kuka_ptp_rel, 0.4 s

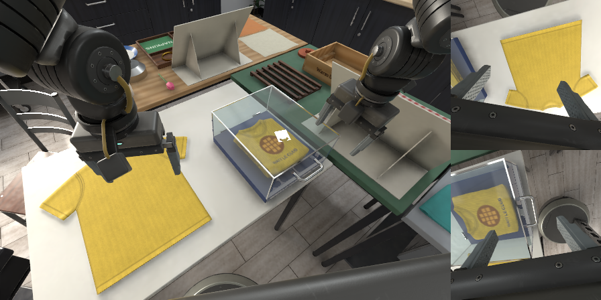R joints 130 51 -120 132 -73 16 51, 420 -324 253, 9 4 -100, -89 -44 -9, 97. L joints 131 18 -101 135 -62 29 -149, 345 110 302, 0 0 -100, 0 100 0, 110. Torso joints 735. Base. Head -8 52. Camera 125 -10 624, 61 -8 -79, -14 -99 0

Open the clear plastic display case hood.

R: PTP_REL {A1 -3.79, A2 1.96, A3 -0.19, A4 4.88, A5 2.26, A6 -7.87, A7 3.03}
R: GRIP(72.4)
L: PTP_REL {A1 -0.01, A2 0.05, A3 -0.01, A4 0.03, A5 0.00, A6 -0.02, A7 -0.03}
